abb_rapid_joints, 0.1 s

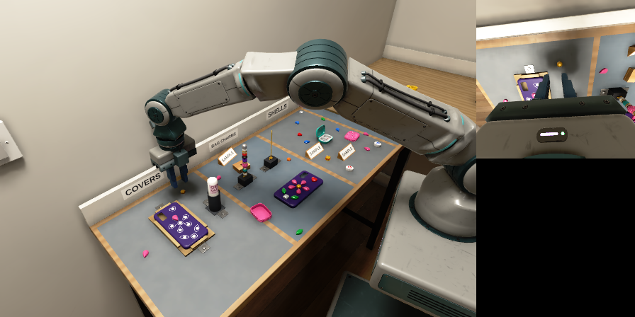R joints -29 57 -20 60 19 65 24, 691 223 63, 1 1 -100, -25 -97 -1, 24. Torso joints 524. Base. Camera 205 657 611, 44 -66 -61, -85 -53 -4
MoveAbsJ [-28.9,57.4,-20.0,60.0,18.7,65.1,24.3], vmax, fine, tool0;
g_MoveTo 23.8;
Set_torso [523.8];
Set_base [0.0,0.0,0.0];

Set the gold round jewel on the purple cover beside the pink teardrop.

MoveAbsJ [-27.3,59.2,-19.4,59.3,18.8,63.8,22.2], vmax, fine, tool0;
Set_base [-0.1,0.0,0.0];
